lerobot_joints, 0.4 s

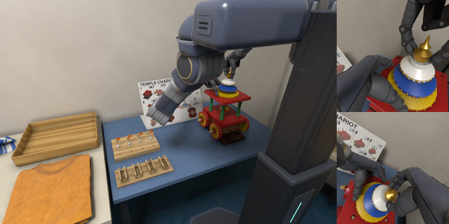R joints 49 99 -86 128 62 -91 95, 413 -167 319, 0 -1 -100, 96 -27 0, 31, tips 11 24 124, 23 70 125, 7 69 125, -10 43 56, -22 41 51. L joints 12 42 -55 82 67 -60 12, 449 -138 225, -39 -52 -76, -74 67 -8, 96, tips 16 11 122, 24 -104 125, 6 -107 125, -10 -40 66, -22 -39 60. Torso joints 658. Base. Camera -343 458 625, 82 -30 -49, -35 -94 -2
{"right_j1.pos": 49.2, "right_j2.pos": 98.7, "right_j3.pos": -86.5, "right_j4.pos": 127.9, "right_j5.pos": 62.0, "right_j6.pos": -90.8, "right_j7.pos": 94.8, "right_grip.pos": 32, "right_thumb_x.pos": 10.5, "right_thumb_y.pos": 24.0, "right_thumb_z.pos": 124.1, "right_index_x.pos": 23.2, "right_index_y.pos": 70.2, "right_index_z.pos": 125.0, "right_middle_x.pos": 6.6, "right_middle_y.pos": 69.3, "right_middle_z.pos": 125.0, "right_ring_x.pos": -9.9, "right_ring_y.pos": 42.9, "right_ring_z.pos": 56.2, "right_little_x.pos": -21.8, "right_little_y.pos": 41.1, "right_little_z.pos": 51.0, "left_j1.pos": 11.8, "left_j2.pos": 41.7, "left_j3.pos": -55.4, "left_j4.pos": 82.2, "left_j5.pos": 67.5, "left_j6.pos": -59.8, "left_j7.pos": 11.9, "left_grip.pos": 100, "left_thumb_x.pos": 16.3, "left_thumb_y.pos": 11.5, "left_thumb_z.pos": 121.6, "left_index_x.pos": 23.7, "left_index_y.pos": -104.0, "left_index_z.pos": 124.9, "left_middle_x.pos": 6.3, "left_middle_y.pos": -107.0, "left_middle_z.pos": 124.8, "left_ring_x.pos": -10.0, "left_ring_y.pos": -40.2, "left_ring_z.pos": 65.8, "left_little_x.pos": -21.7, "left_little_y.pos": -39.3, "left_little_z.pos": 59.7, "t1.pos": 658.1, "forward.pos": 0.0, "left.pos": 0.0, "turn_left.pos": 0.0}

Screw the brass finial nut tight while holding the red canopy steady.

{"right_j1.pos": 58.8, "right_j2.pos": 96.9, "right_j3.pos": -85.2, "right_j4.pos": 128.8, "right_j5.pos": 63.4, "right_j6.pos": -76.7, "right_j7.pos": 72.3, "right_grip.pos": 41, "right_thumb_x.pos": 14.5, "right_thumb_y.pos": 19.0, "right_thumb_z.pos": 124.1, "right_index_x.pos": 23.7, "right_index_y.pos": 73.9, "right_index_z.pos": 124.9, "right_middle_x.pos": 6.6, "right_middle_y.pos": 73.6, "right_middle_z.pos": 124.9, "right_ring_x.pos": -9.8, "right_ring_y.pos": 39.2, "right_ring_z.pos": 63.2, "right_little_x.pos": -21.8, "right_little_y.pos": 39.1, "right_little_z.pos": 56.0, "left_j1.pos": 11.6, "left_j2.pos": 41.7, "left_j3.pos": -55.6, "left_j4.pos": 81.3, "left_j5.pos": 67.3, "left_j6.pos": -59.9, "left_j7.pos": 12.0, "left_grip.pos": 91, "left_thumb_x.pos": 12.3, "left_thumb_y.pos": 7.5, "left_thumb_z.pos": 122.6, "left_index_x.pos": 23.8, "left_index_y.pos": -105.5, "left_index_z.pos": 123.5, "left_middle_x.pos": 2.3, "left_middle_y.pos": -104.0, "left_middle_z.pos": 125.6, "left_ring_x.pos": -10.0, "left_ring_y.pos": -40.2, "left_ring_z.pos": 65.5, "left_little_x.pos": -21.6, "left_little_y.pos": -38.7, "left_little_z.pos": 59.9, "t1.pos": 657.5, "forward.pos": 0.1, "left.pos": 0.0, "turn_left.pos": 0.0}
